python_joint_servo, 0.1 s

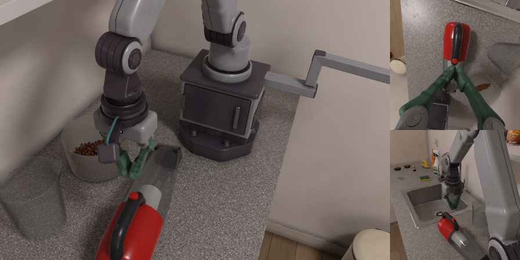R joints 7 30 104 0 46 -7, 410 -50 230, 0 0 -100, -1 -100 0, 0. Camera 755 172 665, -72 -23 -65, -36 93 6
arm.servo_j([0.123, 0.522, 1.815, 0.005, 0.810, -0.118])
arm.gripper.move(0.000)

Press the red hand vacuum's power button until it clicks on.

arm.servo_j([0.124, 0.548, 1.838, 0.005, 0.760, -0.119])
